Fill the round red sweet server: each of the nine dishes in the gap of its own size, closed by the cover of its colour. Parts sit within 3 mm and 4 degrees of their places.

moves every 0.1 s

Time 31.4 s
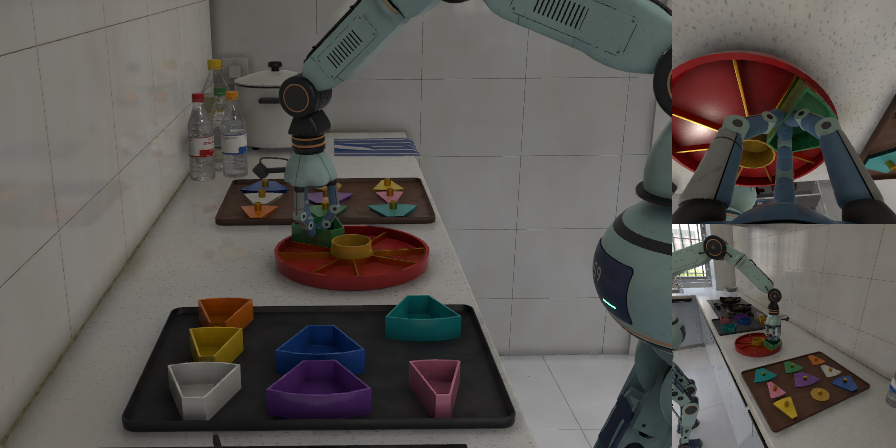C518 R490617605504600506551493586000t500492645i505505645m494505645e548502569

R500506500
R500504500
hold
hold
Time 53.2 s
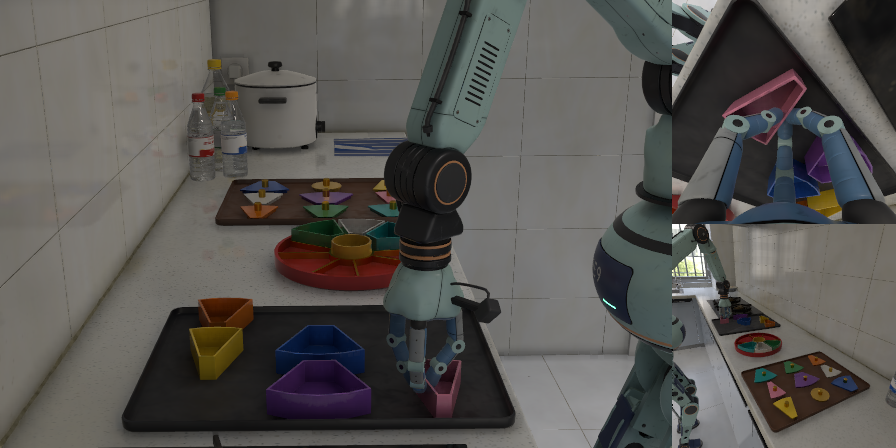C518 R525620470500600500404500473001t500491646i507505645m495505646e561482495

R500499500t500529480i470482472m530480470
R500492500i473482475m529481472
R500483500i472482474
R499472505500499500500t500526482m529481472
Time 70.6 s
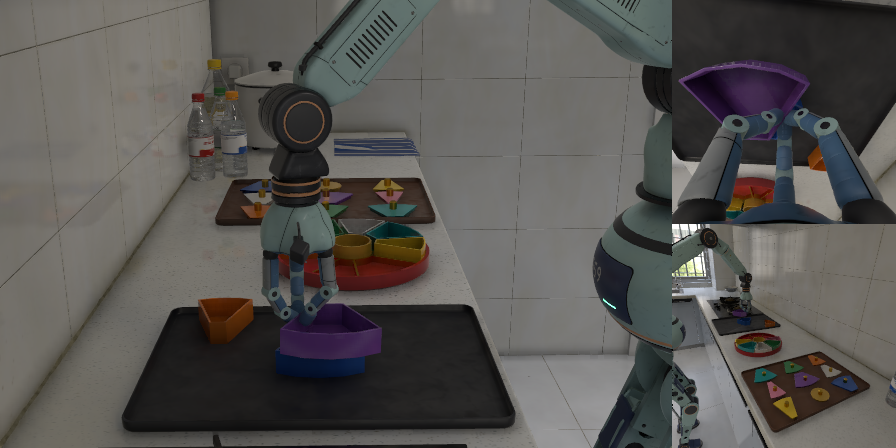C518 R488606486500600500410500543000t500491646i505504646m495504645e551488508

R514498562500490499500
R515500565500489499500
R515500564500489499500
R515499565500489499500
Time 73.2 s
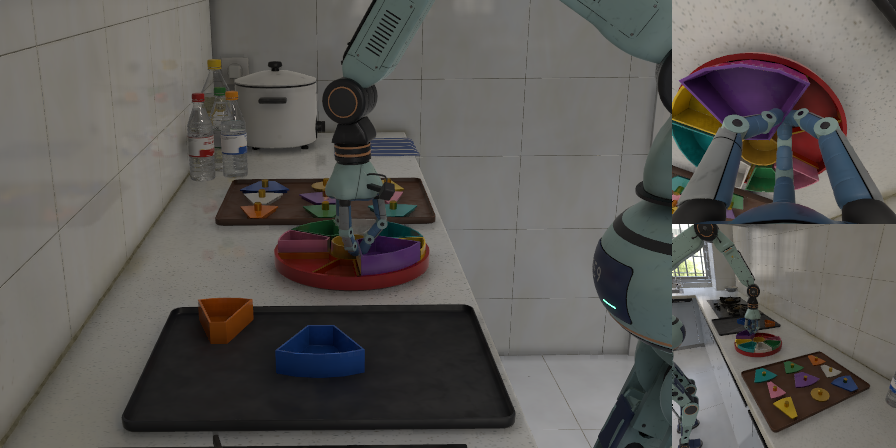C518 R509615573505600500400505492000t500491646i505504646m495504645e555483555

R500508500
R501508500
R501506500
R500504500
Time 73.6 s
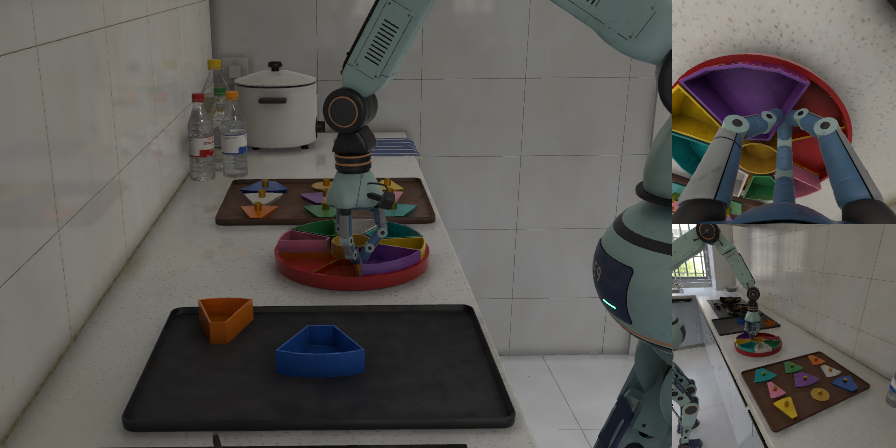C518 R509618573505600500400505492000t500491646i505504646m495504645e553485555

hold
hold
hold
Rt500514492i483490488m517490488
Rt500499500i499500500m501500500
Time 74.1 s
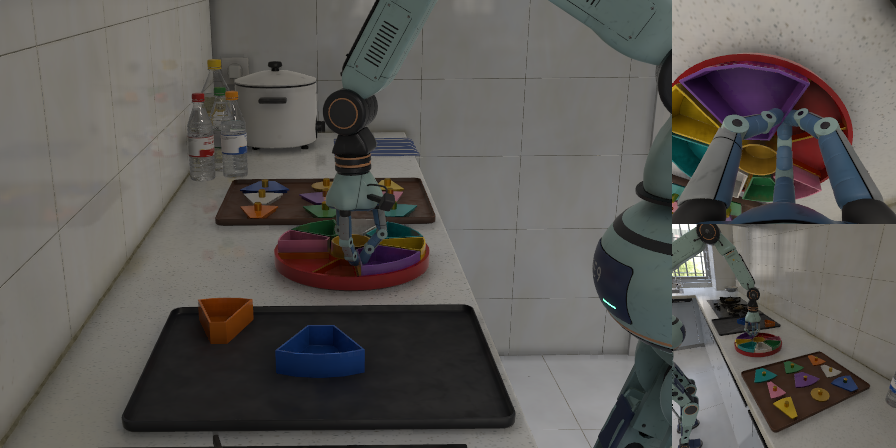C518 R509619573504600500400504492000t500491646i505504646m495504645e553485555

R500500500500499500500t500498500i502501500m498501500
R500499500t500496500i503502500m497502500
R500493500t500490500i510505500m491505500
R500486498t500489500i510505500m491504501
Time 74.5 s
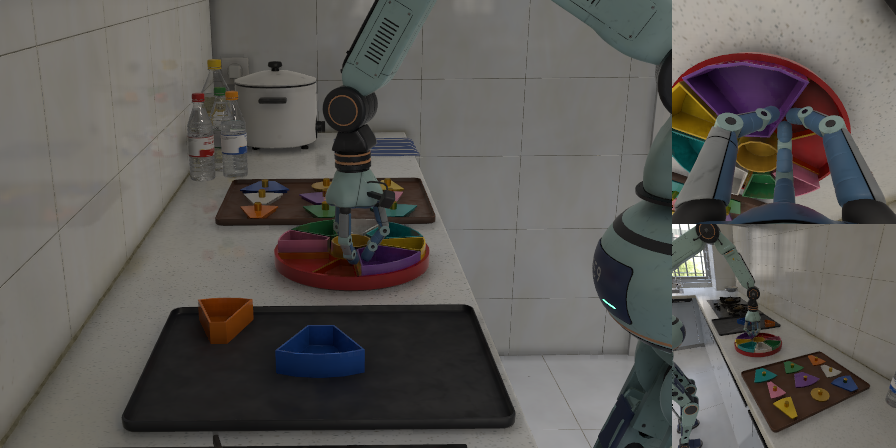C518 R509617573504600500400504492013t500483646i511507646m489507646e553484555

R499480488500498500500t500494500i509504500m492504501
R498480476500496500500
R497487461500494500500
R496496449500492501500
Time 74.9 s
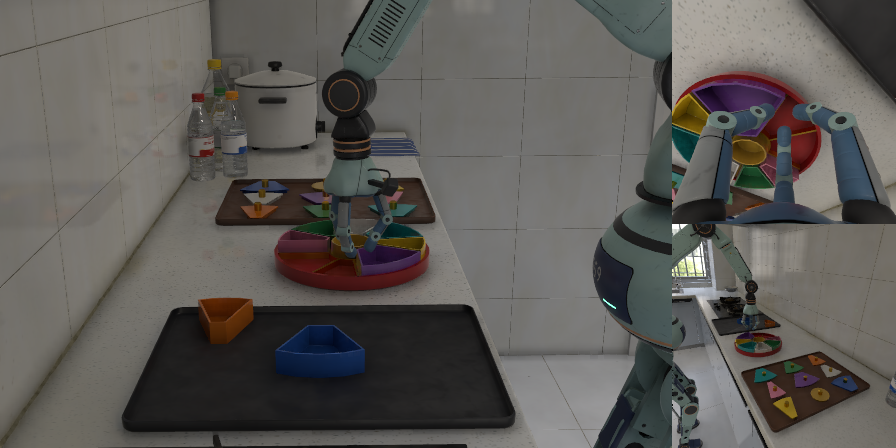C518 R508610560504600500401504485025t500479646i517510646m483510647e556478549

R495499440500491501500m499500500
R495499437499491501500
R495500437499491501500
R495501438499490501500
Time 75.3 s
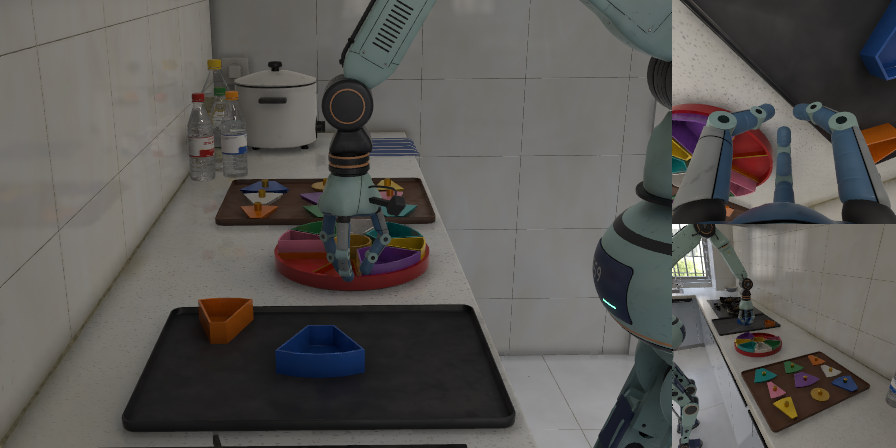C518 R506610537502600501404502473025t500479646i518511646m482510647e556477534

R495501437499490501500
R496500437499490501500
R496502441499491501500
R496504448499493501500
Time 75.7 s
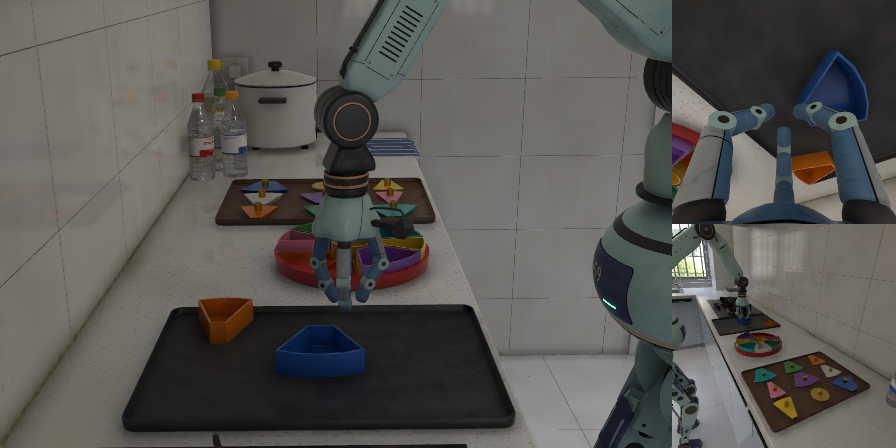C518 R504611507501600501409501458025t500479646i518511646m482510647e555478520

R497506462499494501500
R498506478
R499504490
R500502497499499500500
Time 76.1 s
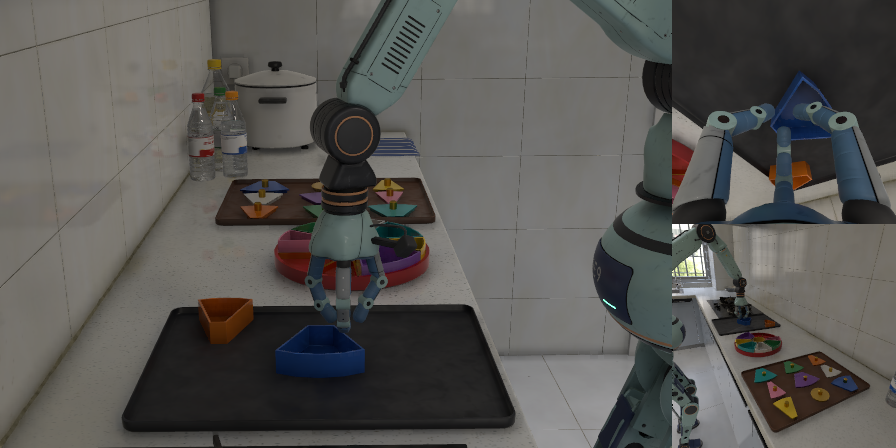C518 R503613499500600500411500454025t500479646i518511646m482510647e554481514

R500500500
hold
R500501500t500504500i496498500m505497500
R500508501
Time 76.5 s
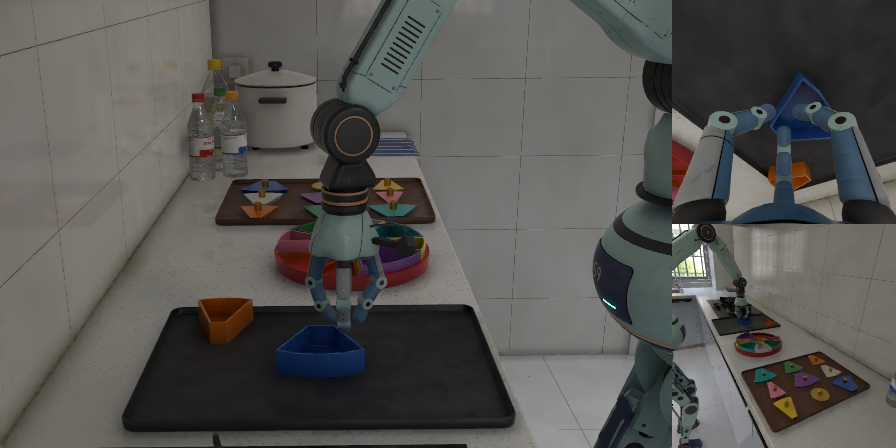C518 R503613499500600500411500454021t500481646i516510646m484509647e554481514

R500515502t500504500i496498500
R500516501t500504500i496497500m505497500
R500514500t500504500i496497500m505497500
R500509500t500504500i496497500m505497500
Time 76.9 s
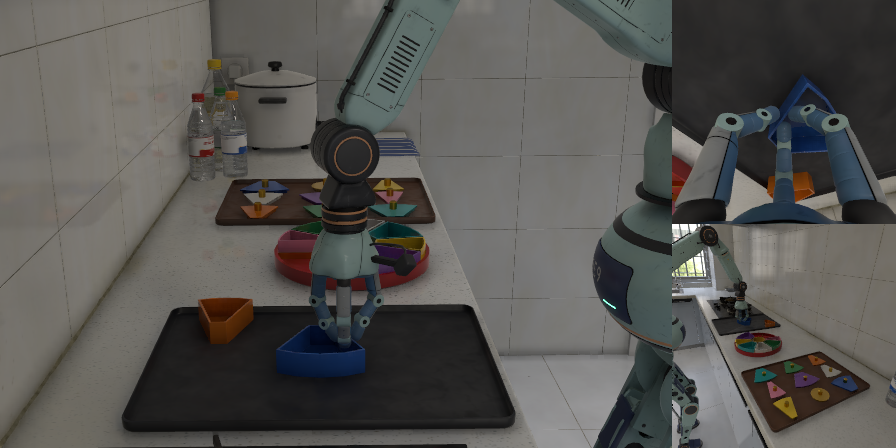C518 R503620499500600500411500454010t500486646i512507647m490506647e551485513

R500505500t500504500i496497500m505497499
Rt500504500i496497500m500500499
Rt500505500i496497500
Rt500499500i495497500
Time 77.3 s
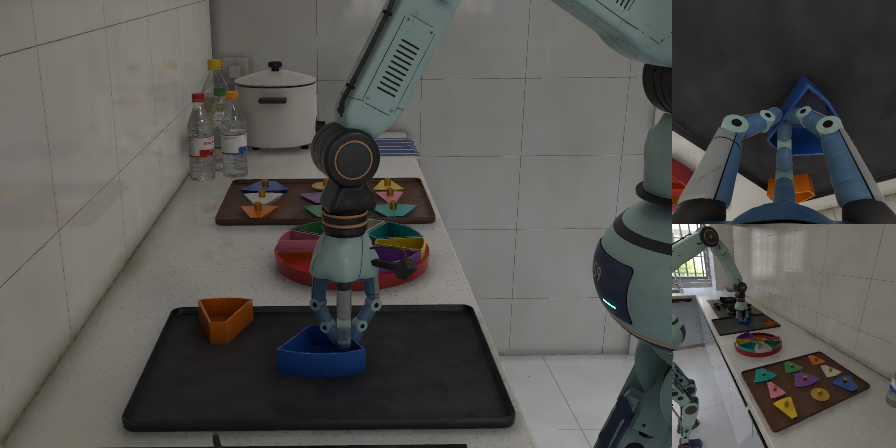C518 R503620499500600500411500454005t500489647i508505648m491506646e551486513

Rt500501499i498499499m500499500
Rt500511494i486491490m514492492
R500499500t500522487i475485479m525485481
R500493500t500528481i469481470m531482472
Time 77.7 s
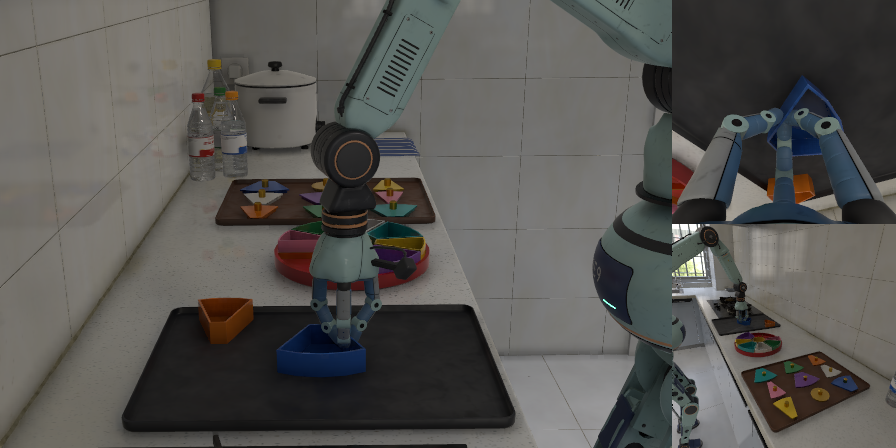C518 R503620499500600500411500454000t500491646i505504646m494504645e551486513

R500485501
R500474504500502500500
R499467509500504500500
R497473522500509500500t500525483
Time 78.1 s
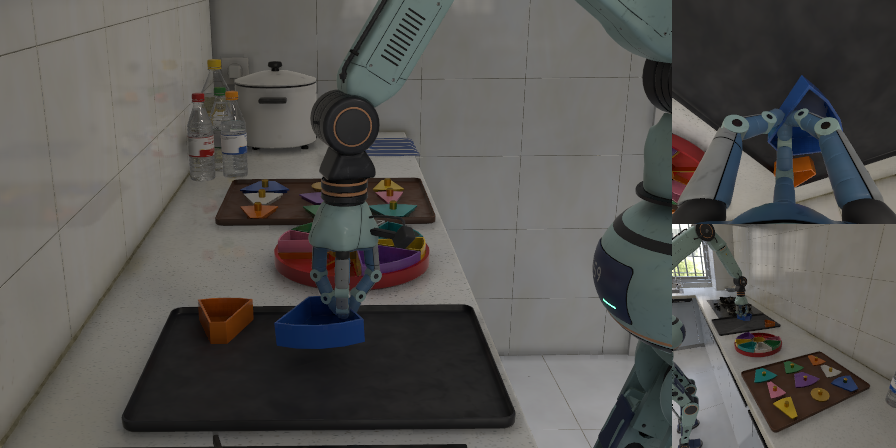C518 R502609502500600500409500458000t500492645i505504645m495504645e555480515

R495482537500514501500
R494493549500519501500
R494498557500523501500
R493500561500525501500
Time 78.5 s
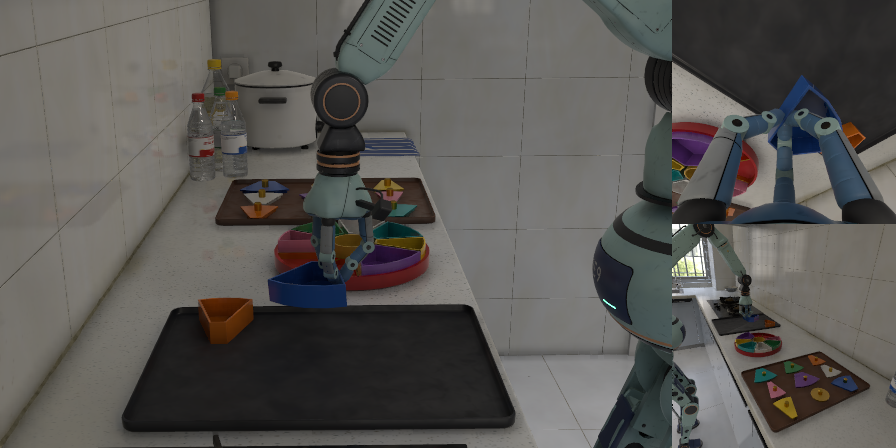C518 R500606524499600500401499487000t500492645i505504645m495504645e556476526

R493499562500525501500
R494499561500524501500
R494500562501524501500
R493500562501525501500
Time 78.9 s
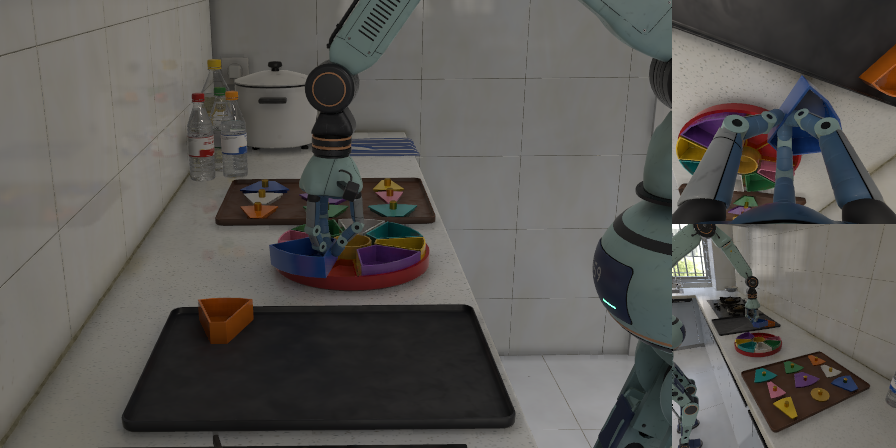C518 R497606551498600500403498524000t500492645i505504645m495504645e556477540

R493500559501524501500
R494501556501522501500
R495504550501520501500
R496505535501514501500
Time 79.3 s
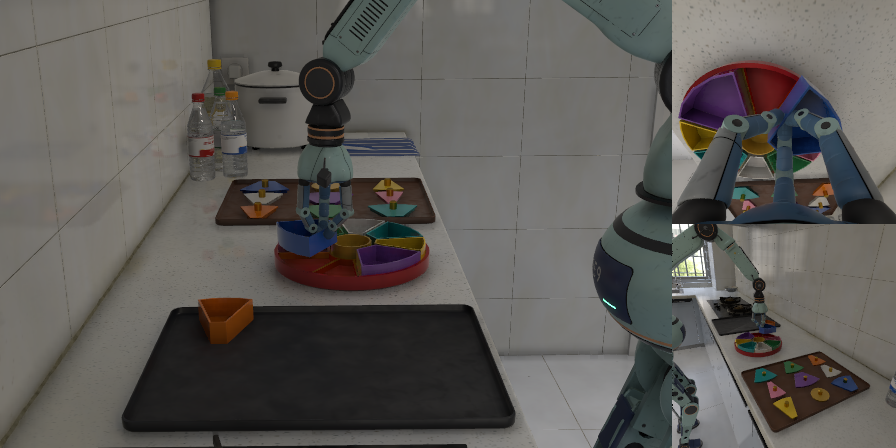C518 R495607574497600501415497553000t500492645i505504645m495504645e555482552

R498506521501508500500
R499503509501504500500
hold
hold
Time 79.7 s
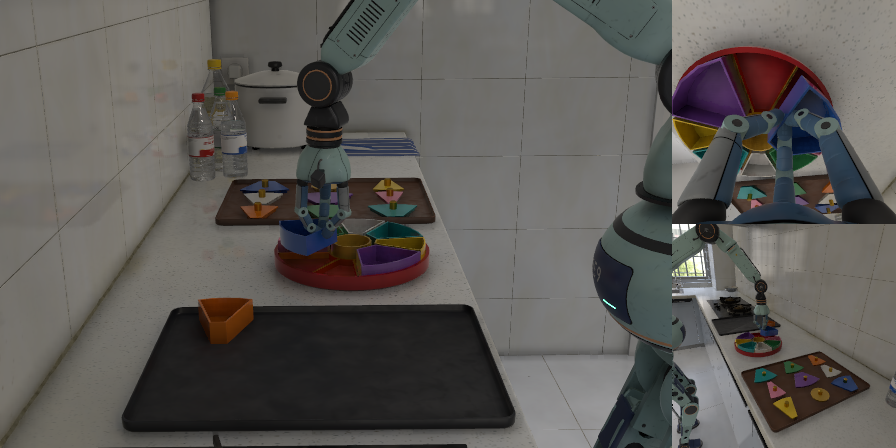C518 R494608577497600502418497557000t500492645i505504645m495504645e554484555

R500500500
hold
hold
R500499500500500501500
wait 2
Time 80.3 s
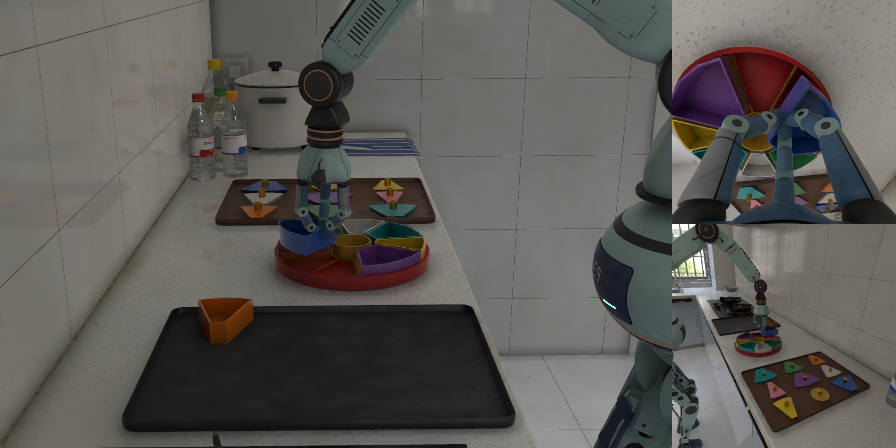C518 R494608577496600502418496557000t500492645i505504645m495504645e554484555

hold
R500504499501499502500
R500507499502498504500
R500509499
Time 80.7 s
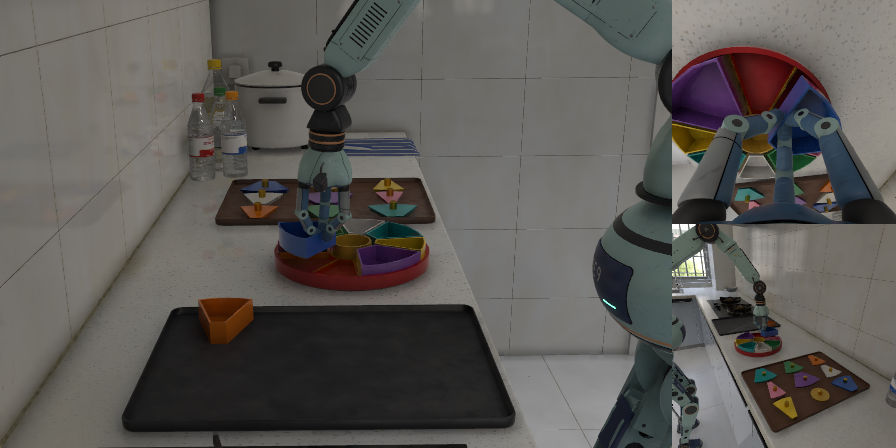C518 R494610577494600504418493556000t500492645i505504645m495504645e554484555

R500510500
R500510500
R500509500
R500509500
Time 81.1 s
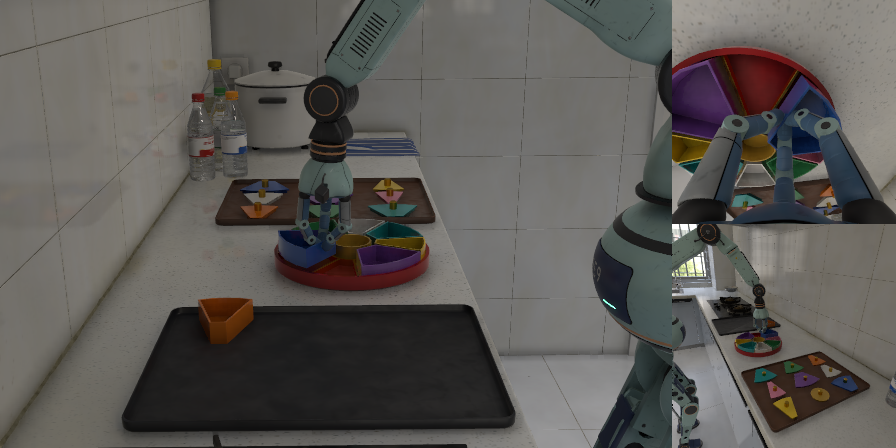C518 R494614577493600504417492556000t500492645i505504645m495504645e552486555

R500509500
R500508500
R500508500
R500506500
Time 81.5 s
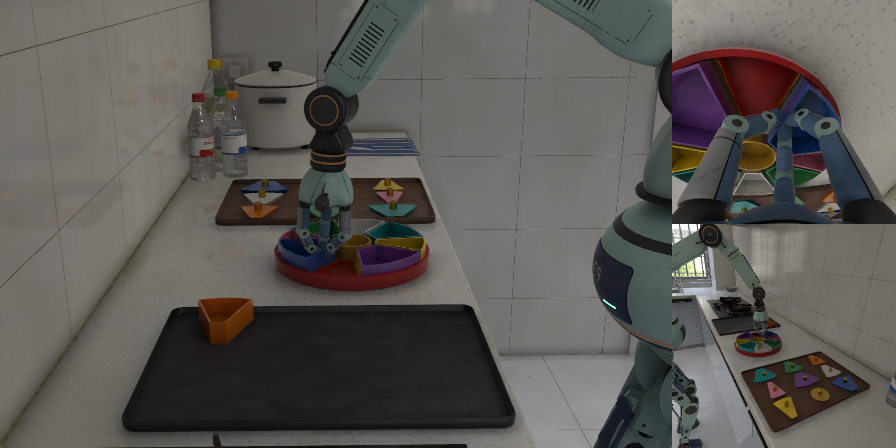C518 R494618577493600504417492556000t500492645i505504645m495504645e551489556

R500504500
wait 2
Rt500519488i477485480m523486481
Rt500507497i491494495m508495495
R500500500500501500500t500499500i501500500m499500500
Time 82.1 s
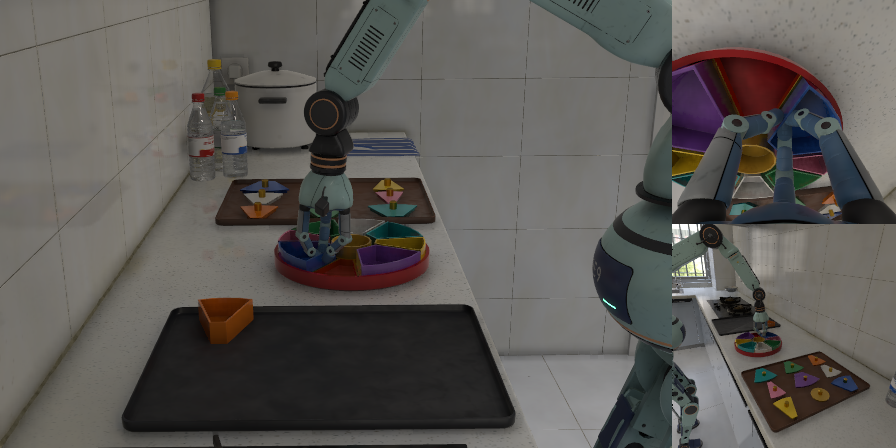C518 R494619577493600504418492556000t500491646i505505646m494505645e550489556

R500499500t500497500i503501500m497501500
R500494500t500495499i504502499m496502499
R499487498500501500500t500490500i510505500m492504501
R495481492500505500500t500490500i511505500m491504501
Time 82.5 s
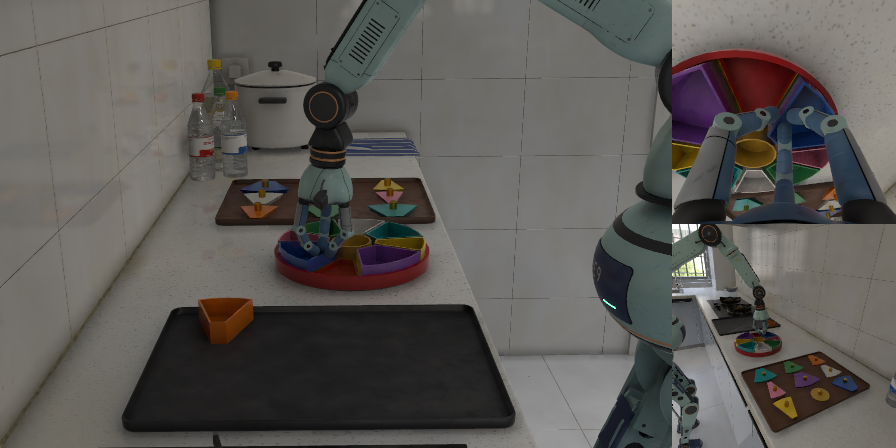C518 R494615577493600504419492558014t500483646i511508646m488508645e551487555

R488480484500510499500t500495501i508503501
R478486473499517499500m496502501
R469494463498523499500
R465500457498527498500
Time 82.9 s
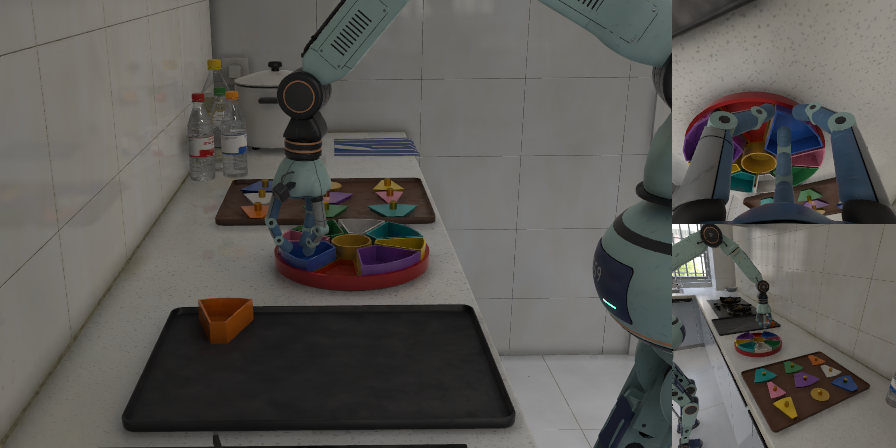C518 R483610564496600504438494578024t500480646i517510646m483510646e549488549

R463500454498529498500
R462500453497530499500
R463500454497529500500
R467502458498527500500
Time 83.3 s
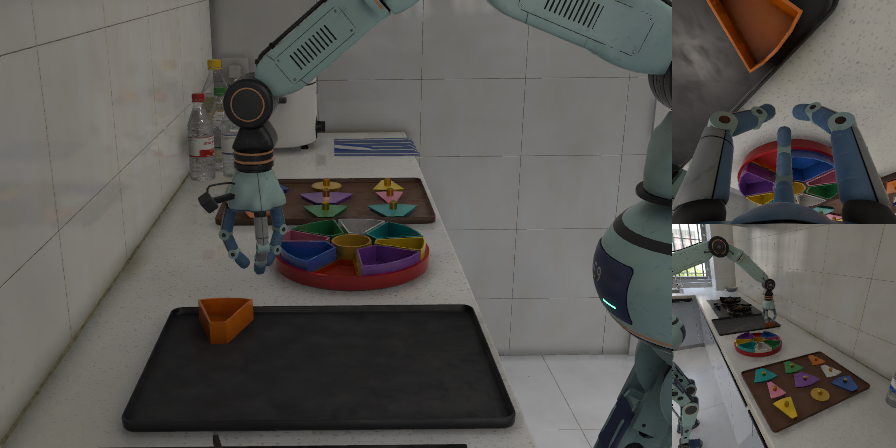C518 R467610544500600502477498597024t500480646i517510646m483510647e541499539

R470503462498524500500
R478504473498517500500
R487505484498510501500
R494503493499505501500
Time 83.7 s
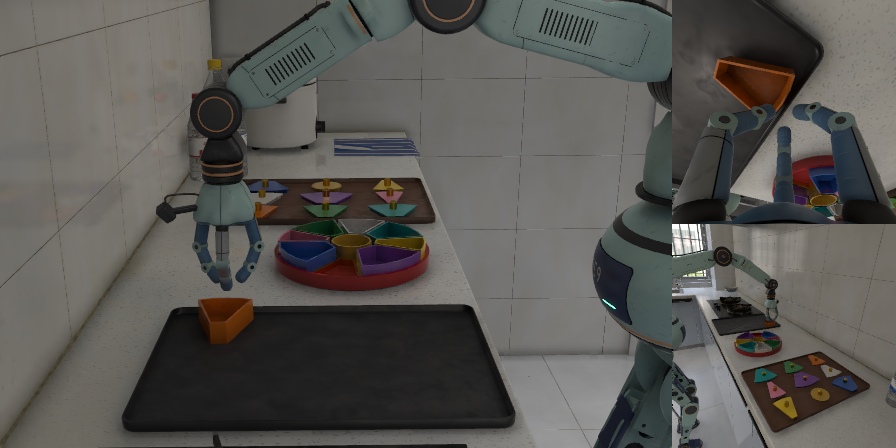C518 R459612534500600500499500600024t500480646i517510646m483510647e537510533

hold
R500500500
hold
R500501500t500505500i496498500m504497500
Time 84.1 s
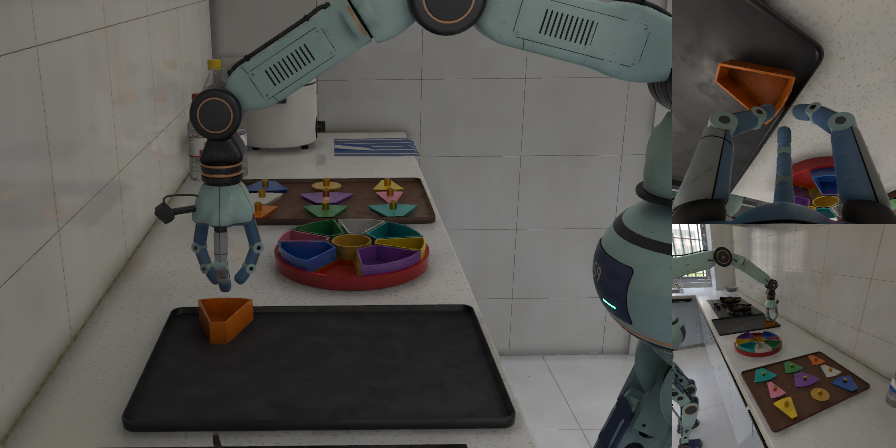C518 R459612533500600500500500600024t500480646i517510646m483510647e537511533

R499508499
R497514498t500505500i496497500m504497500
R497515499t500505500i496497500m505497500
R499513500t500505500i496497500
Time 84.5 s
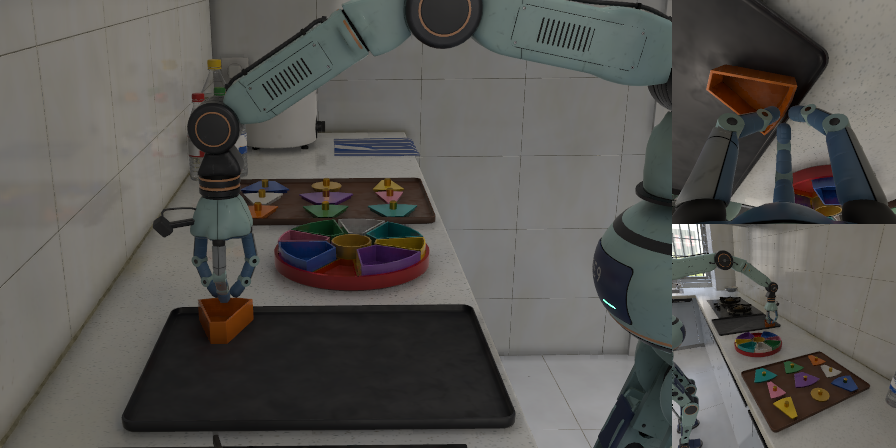C518 R458618533500600500500500600012t500487647i512507647m488507647e536515532

R500509500t500505500i496498500m505497500
R501506500t500505500i495498500m505497500
Rt500501500i495497500m503498500
Rt500505497i494496496m506496496
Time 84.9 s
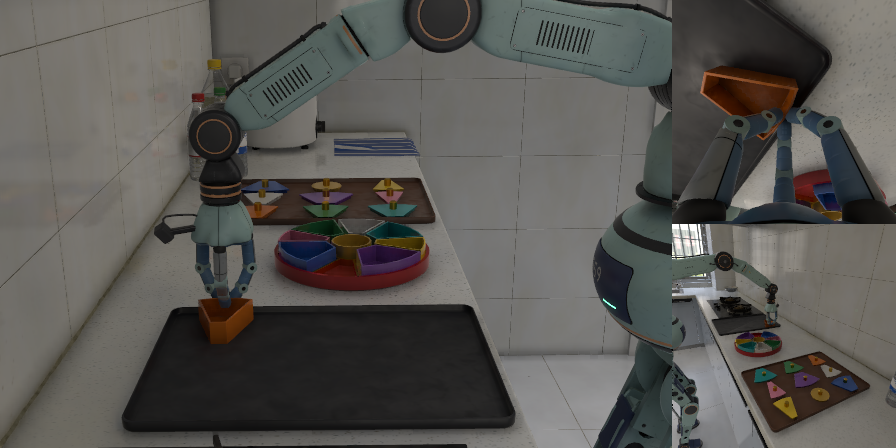C518 R458619533500600500500500600004t500490647i509506647m491506648e535516532

Rt500515491i482489487m519488486
Rt500525483i473483475m528483474
Rt500527481i471482472m530482471
R500498500t500526482m529482472
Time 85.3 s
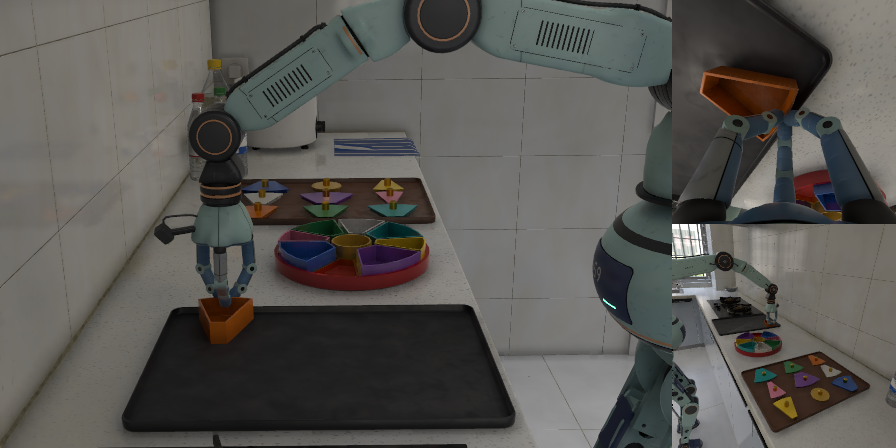C518 R458620533500600500500500600000t500492645i505504645m495504645e535516532

R500492500m529482473
R500484500i472482474
R501473501500496500500
R504466503500491500500
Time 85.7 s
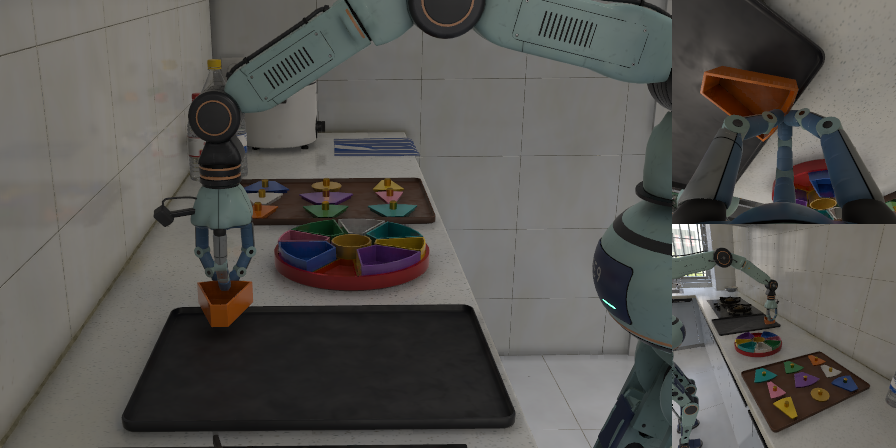C518 R458611533500600500496500600000t500492645i505504645m495504645e536512532

R510473507500481500500
R515485511500470499500
R519494514499461499500
R521498515499456499500
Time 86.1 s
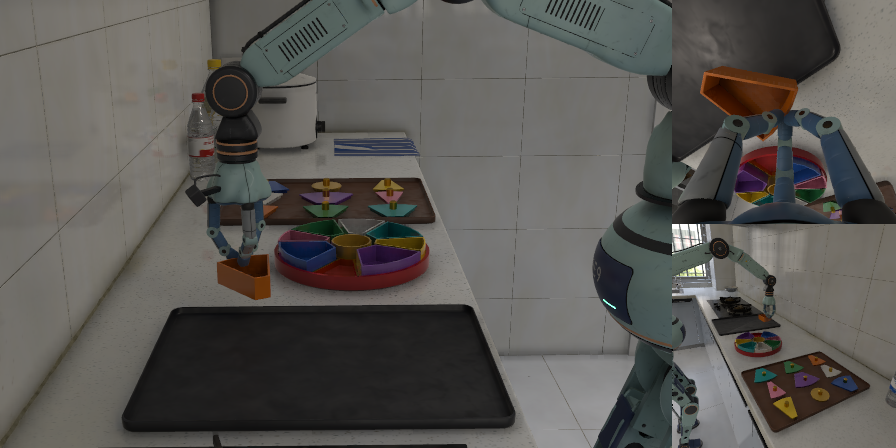C518 R465605538500600499450501587000t500492645i505504645m495504645e541501535

R523500516500453499500
R523500516500452499500
R523500516500452499500
R523500516500452499500
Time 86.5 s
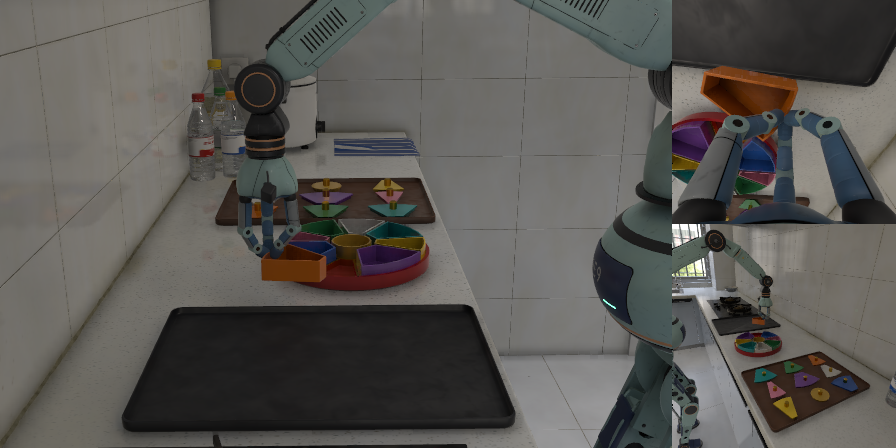C518 R476605545501600499405501533000t500492645i505504645m495504645e545493538

R522499516500453499500
R523499516501452499500
R523500516501453499500
R523500516501453498500
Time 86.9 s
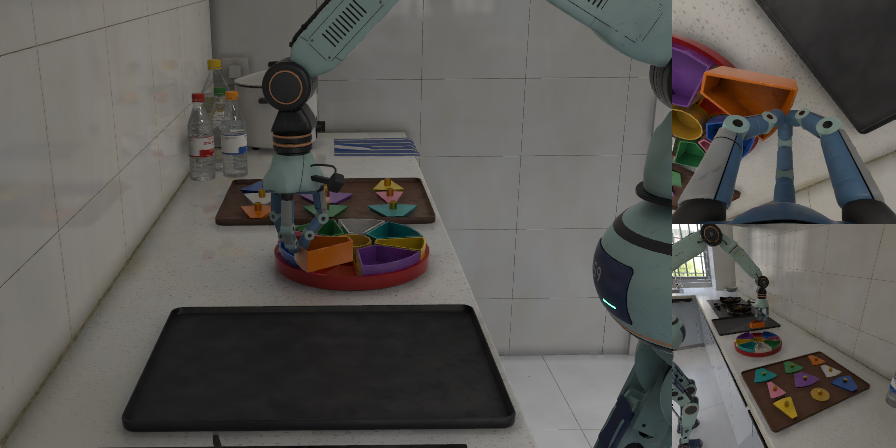C518 R486605552502600501407502462000t500492645i505504645m495504645e549486542

R522499515501453498500
R522500515501453499500
R522502515501455499500
R519503513501461499500
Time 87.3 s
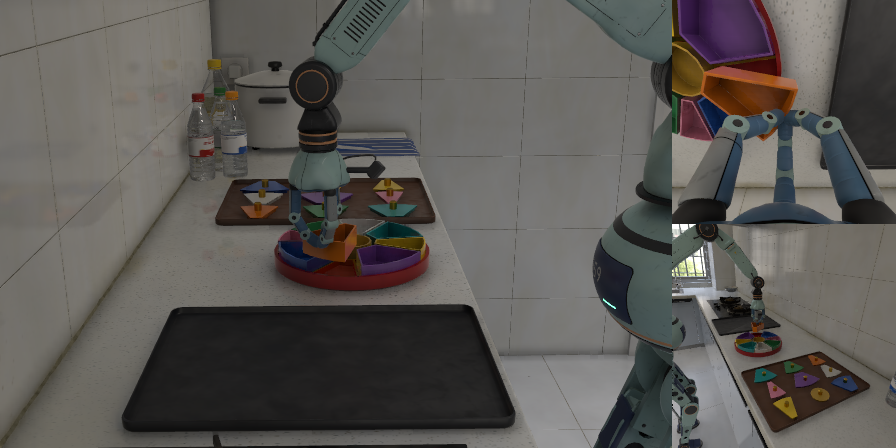C518 R495606558502600503451503413000t500492645i505504645m495504645e553481544

R514505510501471499500
R509506506501481500500
R504504503501491500500
hold
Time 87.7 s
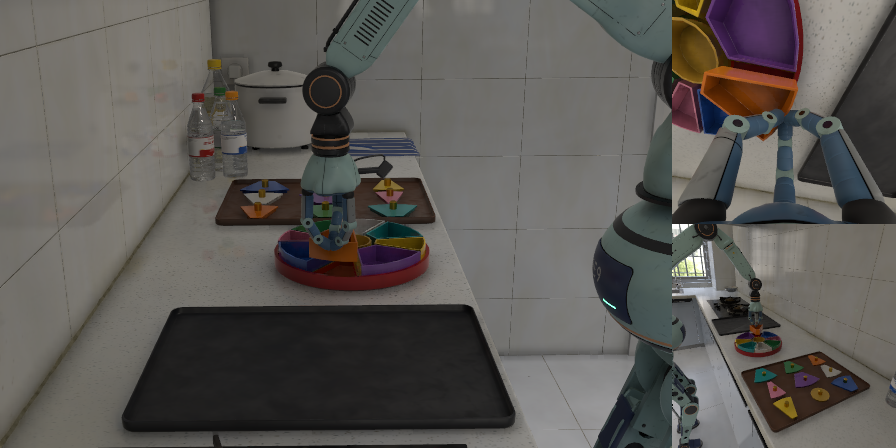C518 R498608561501600504473504404000t500492645i505504645m495504645e554480546

hold
hold
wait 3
R500507501498500500500
R500514502497500499500
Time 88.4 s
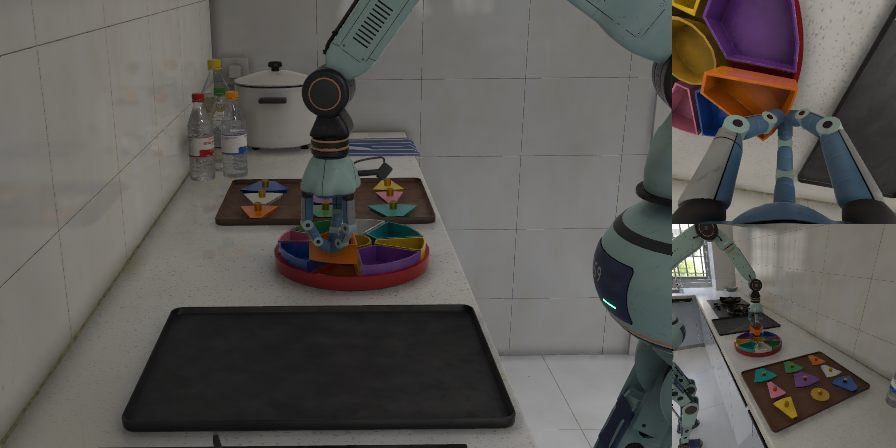C518 R498610561501600502473503404000t500492645i505504645m495504645e554481546

R500515502
R500511501
R501509500
R501509500
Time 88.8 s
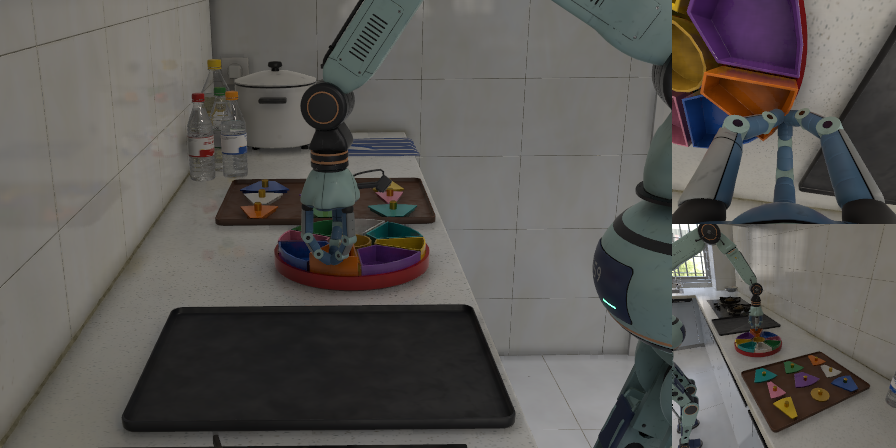C518 R498615561502600502473502404000t500492645i505504645m495504645e551485547

R500509500
R500508500
R501507499t500525483
R502506499
